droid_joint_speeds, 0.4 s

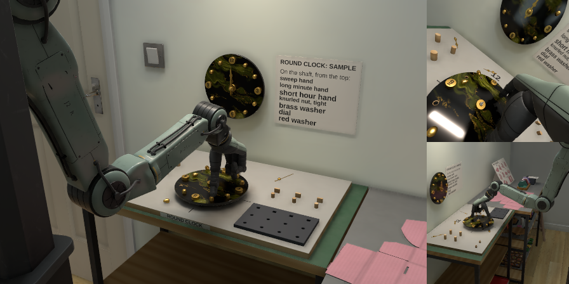R joints 28 9 96 7 -72 -12, 585 -216 911, -4 1 -100, 96 -27 -4, 82, tips 18 -17 146, 19 116 151, 8 52 90, -13 48 80. Torso joints 769. Base. Camera -572 -467 1517, 90 22 -38, 23 -97 -2

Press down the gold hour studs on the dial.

[0.04, -0.02, 0.03, 0.02, -0.01, -0.04, 0.28, 0.002, 0.007, 0.001, 0.000, 0.016, -0.008, 0.000, 0.000, 0.000, 0.000, 0.000, 0.000, -0.001, 0.000, 0.000, 0.000]
